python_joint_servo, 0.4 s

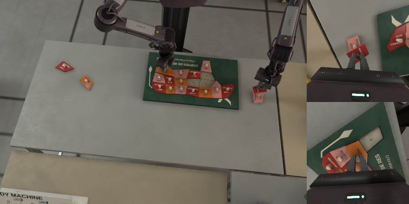R joints 86 33 -111 116 -70 -13 115, 357 -104 41, 0 0 -100, -83 55 0, 12. L joints 103 53 -125 82 -66 11 -91, 521 381 85, 0 0 -100, -48 -88 0, 12. Torso joints 745. Base. Camera 1201 -224 1345, -44 3 -90, 6 100 1
right.servo_j([1.505, 0.577, -1.938, 2.030, -1.229, -0.232, 2.013])
right.gripper.move(0.012)
left.servo_j([1.791, 0.934, -2.177, 1.428, -1.159, 0.188, -1.580])
left.gripper.move(0.012)
torso.move(0.745)
base.move(0.000, 0.000, 0.000)

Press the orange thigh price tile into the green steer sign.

right.servo_j([1.471, 0.567, -1.956, 1.993, -1.199, -0.260, 1.983])
right.gripper.move(0.000)
left.servo_j([1.789, 0.930, -2.177, 1.422, -1.159, 0.191, -1.581])
left.gripper.move(0.000)
